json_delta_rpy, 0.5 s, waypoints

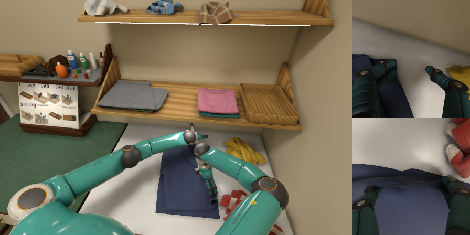R 559 -162 805, 10 -14 -99, -73 -68 3, 125, tips 0 -72 145, 12 71 147, -12 70 147. L 810 -25 838, 75 1 -67, 28 -91 30, 60, tips 0 39 145, 12 -38 147, -12 -38 147. Base. Camera 26 -250 1601, 72 34 -60, 42 -91 -1

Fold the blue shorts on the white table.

{"right": {"position": {"x": 9.5, "y": -9.1, "z": 8.2}, "rotation": {"roll": 0.0, "pitch": -0.1, "yaw": 0.0}, "thumb": {"thumb_x": 0.0, "thumb_y": 0.1, "thumb_z": 0.1}, "index": {"index_x": 0.0, "index_y": -0.2, "index_z": -0.1}, "middle": {"middle_x": 0.0, "middle_y": -0.6, "middle_z": 0.2}}, "left": {"position": {"x": -2.0, "y": 2.9, "z": 25.8}, "rotation": {"roll": 6.7, "pitch": -0.4, "yaw": 0.8}, "thumb": {"thumb_x": 0.0, "thumb_y": 0.1, "thumb_z": 0.0}, "index": {"index_x": 0.0, "index_y": -0.8, "index_z": -0.3}, "middle": {"middle_x": 0.0, "middle_y": -0.2, "middle_z": 0.1}}, "base": {"forward": -0.1, "left": -0.1, "turn_left": 0.0}}
